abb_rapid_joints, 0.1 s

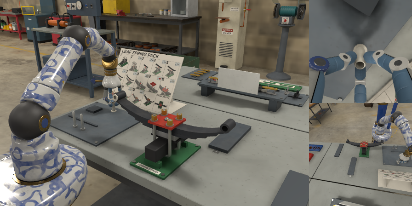R joints -18 50 8 68 -7 63 26, 598 223 912, 0 0 -100, 100 1 0, 13, tips 0 -15 146, 12 7 146, -12 7 146. Torso joints 528. Base. Camera -306 -750 1441, 73 57 -38, 61 -79 -2
MoveAbsJ [-18.0,49.7,8.3,67.9,-7.3,63.1,26.5], vmax, fine, tool0;
g_MoveTo 12.7;
Set_thumb [0.0,-15.0,146.1];
Set_index [12.1,6.9,146.2];
Set_middle [-12.3,6.8,145.9];
Set_torso [528.5];
Set_base [0.0,0.0,0.0];

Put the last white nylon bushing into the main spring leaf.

MoveAbsJ [-17.7,50.5,8.7,64.1,-6.5,68.0,25.6], vmax, fine, tool0;
g_MoveTo 0.0;
Set_thumb [0.0,-10.3,143.9];
Set_index [5.9,2.6,142.3];
Set_middle [-5.7,3.5,142.3];
